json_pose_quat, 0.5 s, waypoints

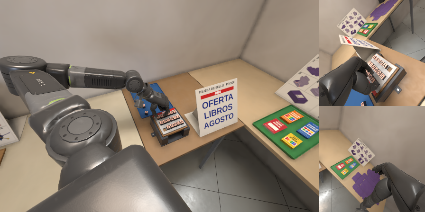R 537 -216 647, 0 0 -100, 100 0 0, 96, tips 15 -12 123, 21 106 124, 4 106 125, -13 107 122, -28 104 102. L 292 382 133, -1 -1 -100, -85 53 0, 14, tips 15 -26 124, 15 -67 125, 7 -44 74, -10 -41 65, -21 -40 59. Base. Head 52 47. Camera 39 65 624, 42 54 -73, 79 -61 0
{"right": {"position": [0.537, -0.216, 0.647], "rotation": [0.001, 0.707, 0.707, 0.000], "gripper": 0.096, "thumb": [0.015, -0.012, 0.123], "index": [0.021, 0.106, 0.124], "middle": [0.004, 0.106, 0.125], "ring": [-0.013, 0.107, 0.122], "little": [-0.028, 0.104, 0.102]}, "left": {"position": [0.292, 0.382, 0.133], "rotation": [0.004, 0.487, -0.873, 0.002], "gripper": 0.014, "thumb": [0.015, -0.026, 0.124], "index": [0.015, -0.067, 0.125], "middle": [0.007, -0.044, 0.074], "ring": [-0.010, -0.041, 0.065], "little": [-0.021, -0.040, 0.059]}, "base": [0.000, 0.000, 0.000], "head": [0.912, 0.812]}

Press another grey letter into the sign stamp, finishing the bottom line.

{"left": {"position": [0.291, 0.423, 0.132], "rotation": [0.006, 0.802, -0.598, 0.004], "middle": [0.006, -0.043, 0.074], "ring": [-0.010, -0.041, 0.066], "little": [-0.021, -0.039, 0.059]}}
